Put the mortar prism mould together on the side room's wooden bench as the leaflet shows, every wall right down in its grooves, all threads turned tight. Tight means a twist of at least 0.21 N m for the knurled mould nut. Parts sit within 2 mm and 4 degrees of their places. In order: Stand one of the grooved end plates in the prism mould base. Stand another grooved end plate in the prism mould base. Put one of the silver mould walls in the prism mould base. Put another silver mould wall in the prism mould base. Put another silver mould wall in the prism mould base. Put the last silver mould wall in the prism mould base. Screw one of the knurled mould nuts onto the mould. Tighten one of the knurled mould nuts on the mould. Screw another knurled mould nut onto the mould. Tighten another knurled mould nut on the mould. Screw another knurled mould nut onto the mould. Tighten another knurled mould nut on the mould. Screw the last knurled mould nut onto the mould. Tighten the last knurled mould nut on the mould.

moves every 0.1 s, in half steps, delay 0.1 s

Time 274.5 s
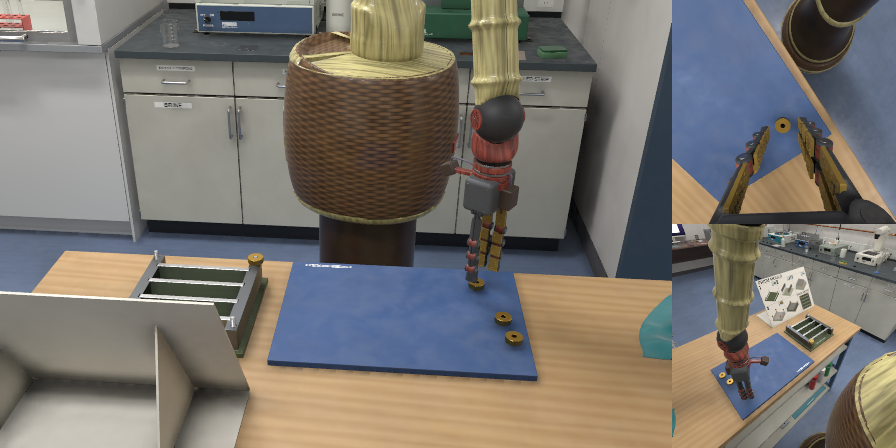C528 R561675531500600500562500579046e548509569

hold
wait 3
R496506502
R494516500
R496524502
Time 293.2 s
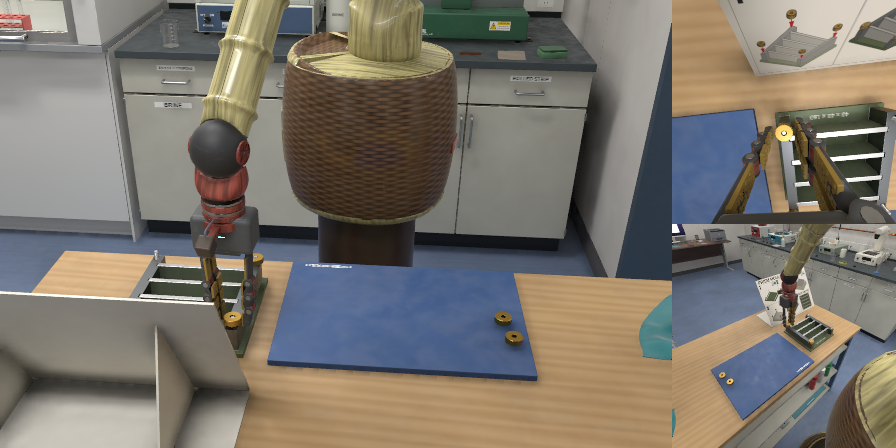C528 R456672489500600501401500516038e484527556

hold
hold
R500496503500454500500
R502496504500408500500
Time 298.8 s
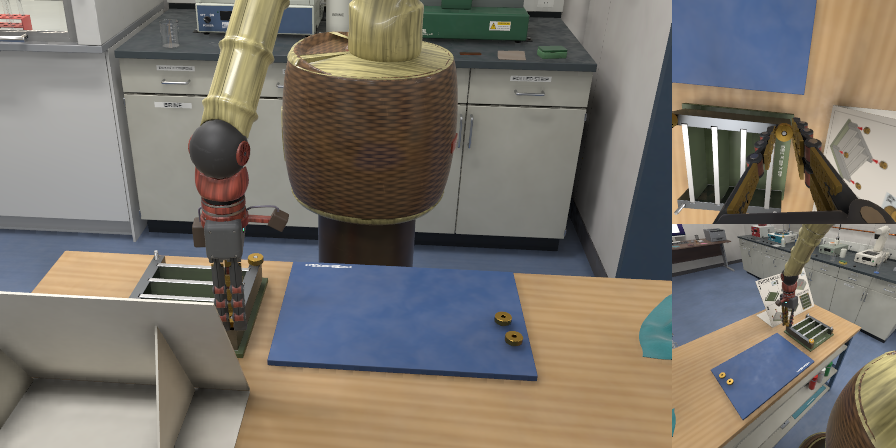C528 R456672489500600501485501401026e484527557

R500496503500612500500
R500496503500614500500
R501496501501614501500
R501496501501614501500
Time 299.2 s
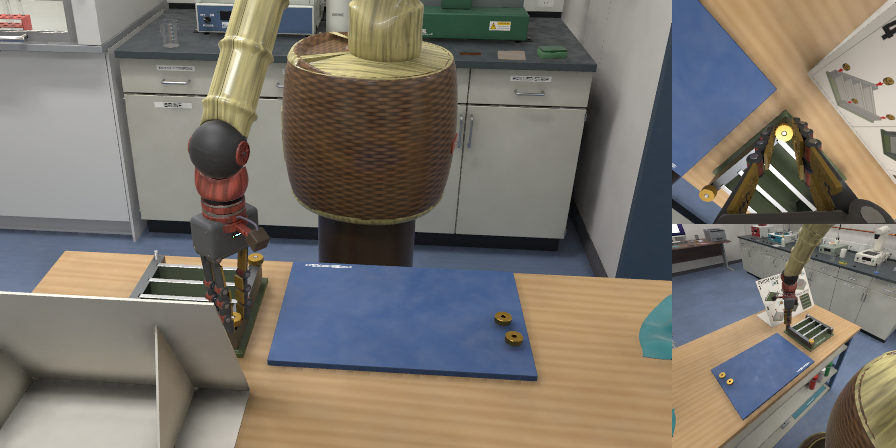C528 R456672489500600501412501453026e484527557

R501496501500612500500
R501496501499606501512
R501496501499572501500
R501496501500534500500
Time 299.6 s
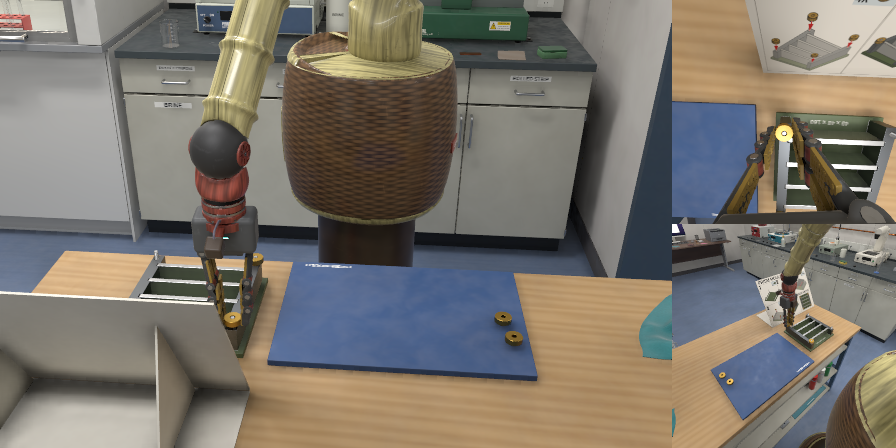C528 R456672489500600501401500513026e485527557

R500496503500510500500
hold
hold
R501498501
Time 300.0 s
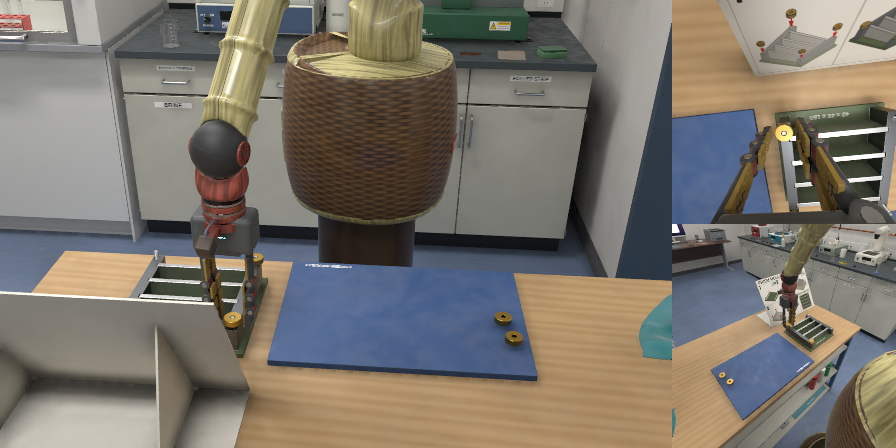C528 R456672489500600501401500516038e484527557

hold
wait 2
R500496503500454500500
R500496503500408500500
R500496503500388500500
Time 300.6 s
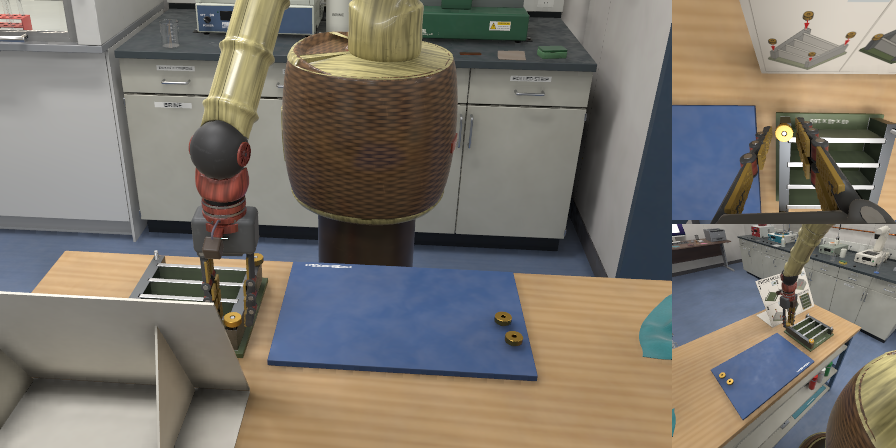C528 R456672489500600501401500484038e484527556

R502496504500388500500
R502496504500388500500
R500496503500388500500
R500496503500388500500
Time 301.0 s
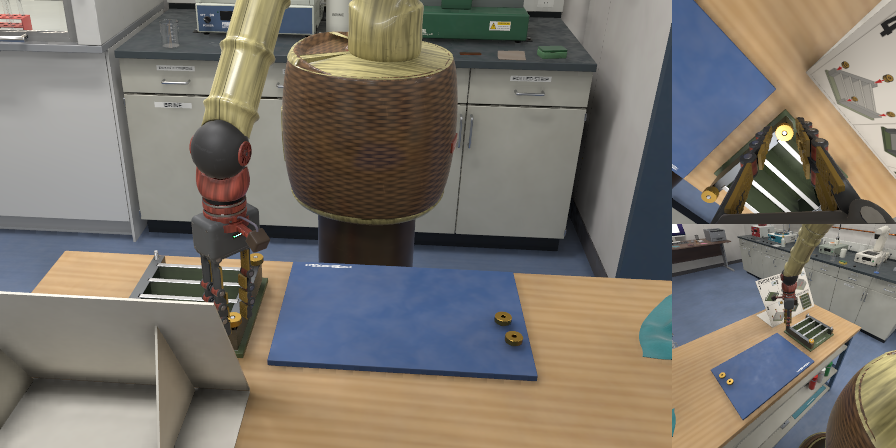C528 R456672489500600501445500417038e485527557

R500496503501388499500
R500498503501386499500
R499498501499386499500
R500496503499388499500
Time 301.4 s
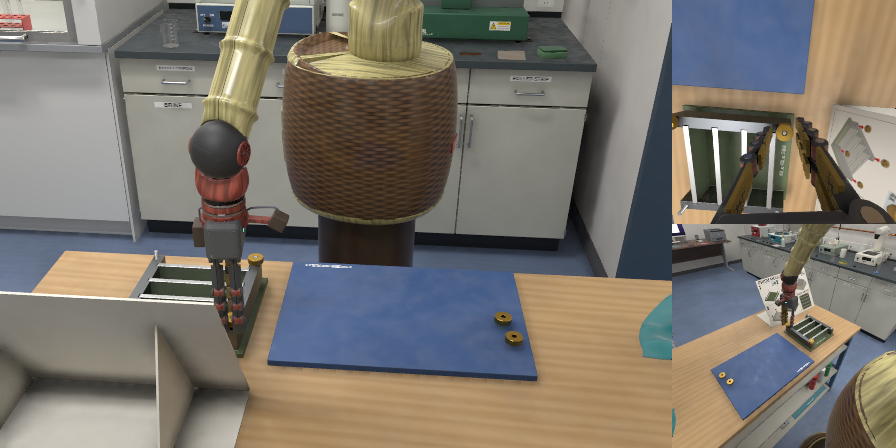C528 R456672489500600501533500406038e484527557

R500496503500388500500
R500496503500388500500
R500498500500386500500
R500496500500386500500
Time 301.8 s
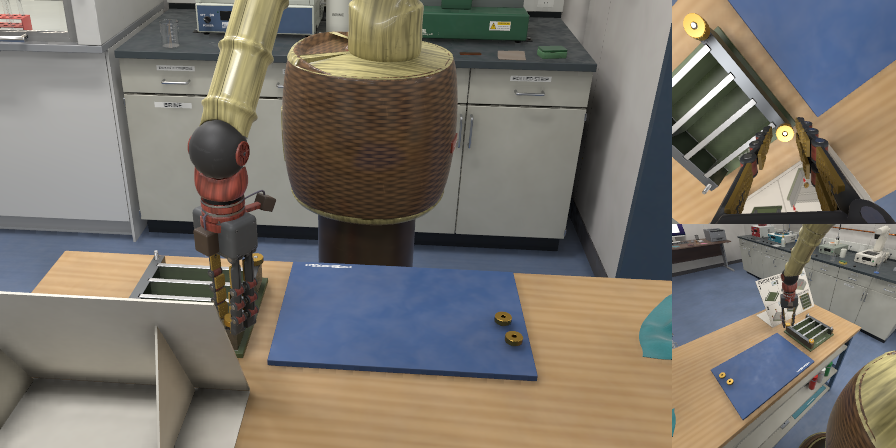C528 R455672489500600501592500460038e484527557

R501496501500388500500
R501496501500388500500
R501496501500388500500
R500496500500388500500
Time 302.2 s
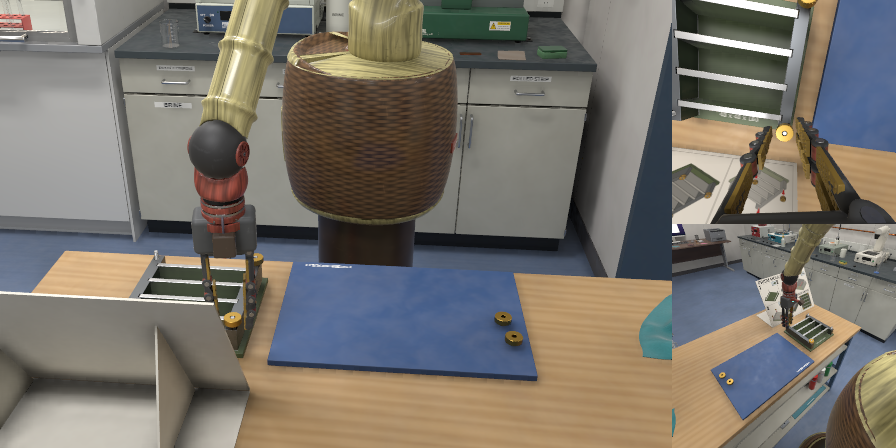C528 R456672489500600501595500530038e484527556

R500498500499386499500
R501498501499386499500
R500496503500388500500
R501496501500388500500
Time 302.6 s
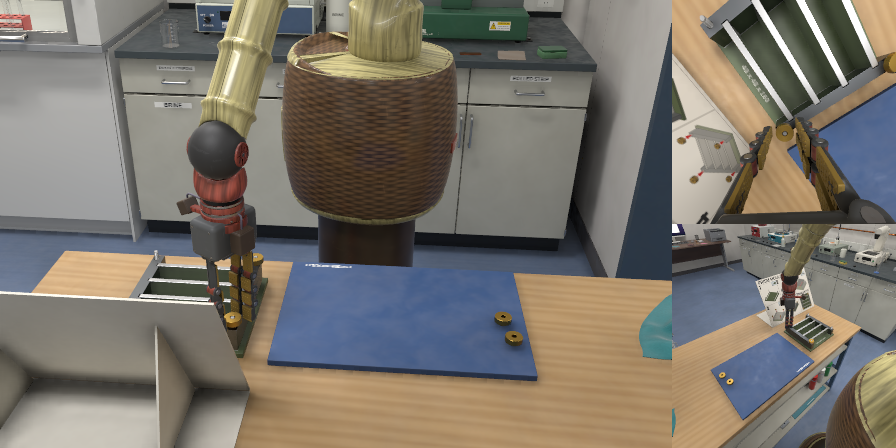C528 R455672489500600501542499591038e484528556

R501496501500388500500
R503498503500386500500
R503496503499386499500
R503496503499388499500
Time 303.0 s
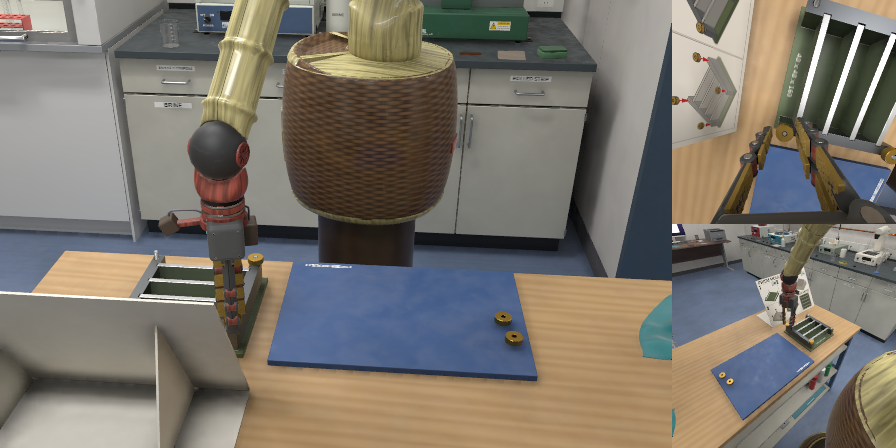C528 R456672489500600501462499592038e484528556

R500496503500396500462
R500496503500428500500
R501496501500466500500
hold
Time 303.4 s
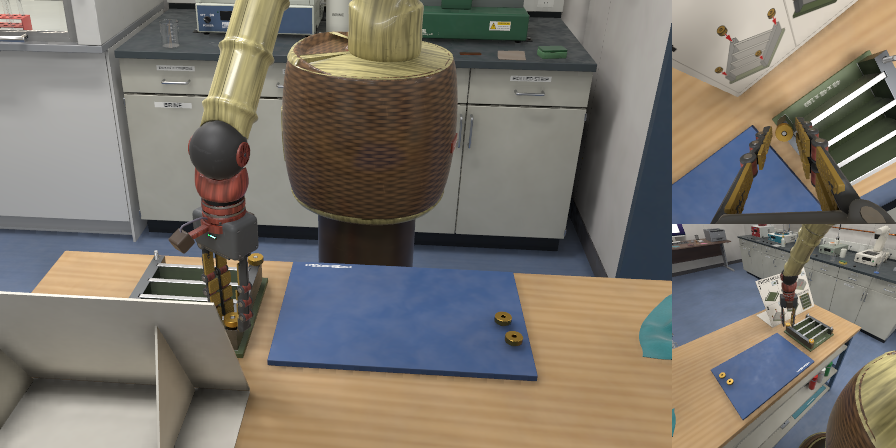C528 R456672489500600501420499560038e484527556

R501498501500506500500
R500498503500546500500
R500496503499586501500
R500496503499608501500
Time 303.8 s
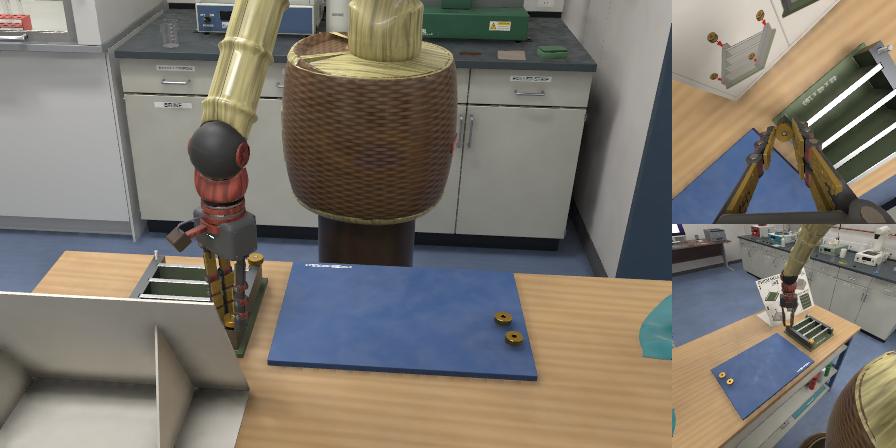C528 R456672489500600501451499587026e484528556

R500496503500612500500
R499496501500614500500
R500496503500614500500
R500496503500614500500
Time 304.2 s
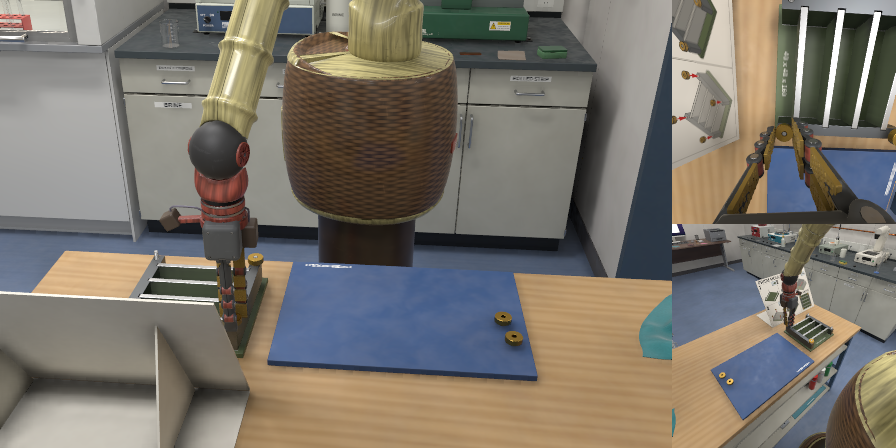C528 R456672489500600501531499595026e484528556

R500496503500612500500
R499496501500612500500
R499496501500614500500
R500496503500614500500
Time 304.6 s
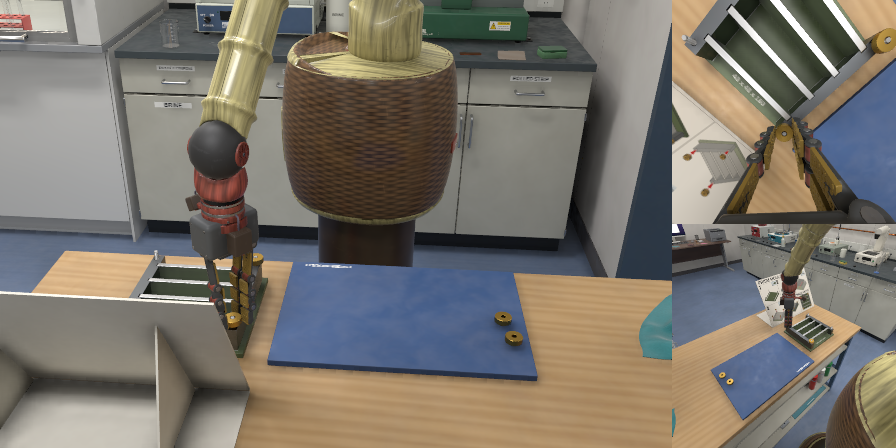C528 R456673489500600501591499542026e484528557

R500496503500612500500
R500496503501612501500
R500496503501614501500
R500496503500614500500
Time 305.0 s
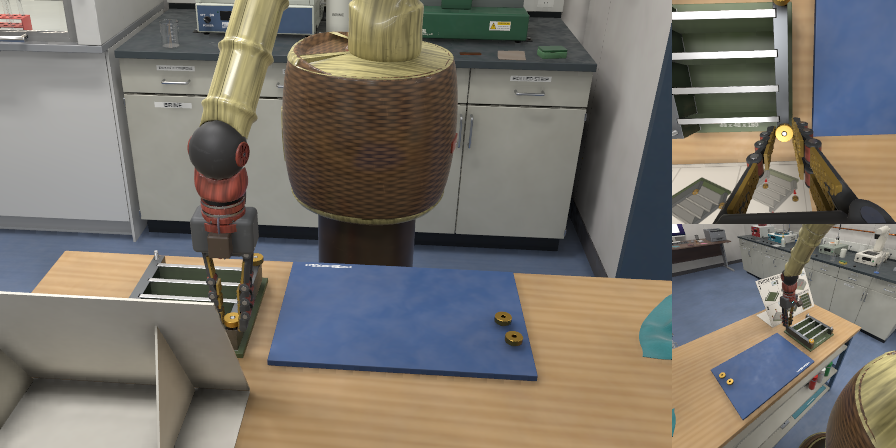C528 R456673489500600501596500472026e484528556

R500496503499612501500
R500496503499612501500
R500496503500614500500
R500496503500614500500
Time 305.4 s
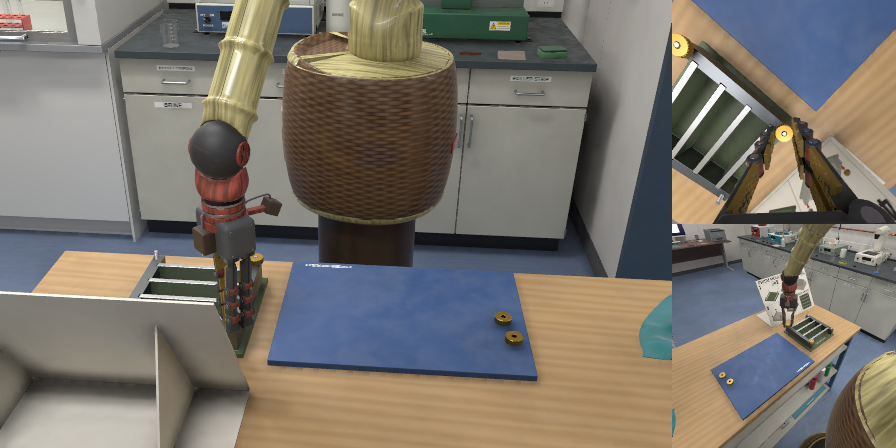C528 R456673489500600501545500411026e484527557

R500496503500612500500
R500496503501612501500
R500496503501612501500
R500496503501614501500
